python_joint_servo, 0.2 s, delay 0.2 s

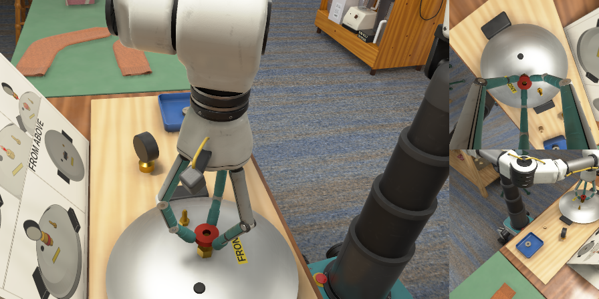R joints 81 5 -95 68 -97 81 -52, 533 120 965, 0 0 -100, 42 -91 0, 27, tips 0 -19 199, 17 11 199, -18 11 200. Torso joints 492. Camera 659 434 1380, -32 -72 -62, -94 34 8
arm.servo_j([1.412, 0.094, -1.662, 1.183, -1.687, 1.414, -0.901])
arm.gripper.move(0.027)
arm.move_thumb(0.000, -0.019, 0.199)
arm.move_index(0.017, 0.011, 0.199)
arm.move_middle(-0.018, 0.011, 0.200)
torso.move(0.492)

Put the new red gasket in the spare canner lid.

arm.servo_j([1.407, 0.092, -1.666, 1.181, -1.691, 1.409, -0.902])
arm.gripper.move(0.012)
arm.move_thumb(0.000, -0.003, 0.194)
arm.move_index(-0.001, 0.000, 0.192)
arm.move_middle(0.002, -0.003, 0.191)
